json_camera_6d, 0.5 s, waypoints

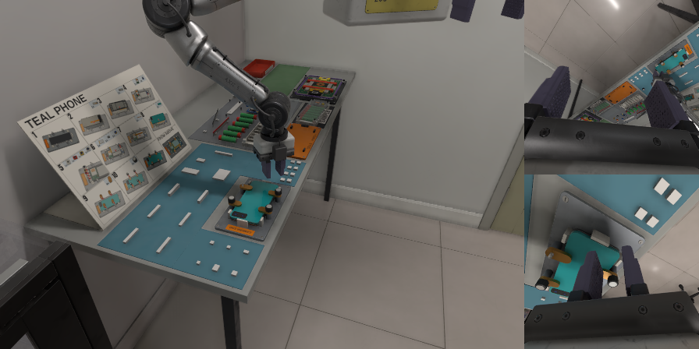R 29 -12 987, -1 83 56, 93 -20 30, 27. L 384 -278 626, 0 83 56, -97 13 -20, 94. Base. Camera 1413, 0 -83 -56
{"right": {"position": [0.029, -0.012, 0.987], "rotation": [-0.357, -0.527, 0.771, 0.934, -0.195, 0.300], "gripper": 0.027}, "left": {"position": [0.384, -0.278, 0.626], "rotation": [0.239, 0.546, -0.803, -0.971, 0.134, -0.197], "gripper": 0.094}, "base": [0.000, 0.000, 0.000]}

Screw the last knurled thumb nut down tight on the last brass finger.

{"right": {"position": [0.005, -0.079, 1.090], "rotation": [-0.923, -0.218, 0.318, 0.385, -0.518, 0.763], "gripper": 0.027}, "left": {"position": [0.384, -0.278, 0.626], "rotation": [0.239, 0.546, -0.803, -0.971, 0.134, -0.197], "gripper": 0.094}, "base": [0.000, 0.000, 0.000]}
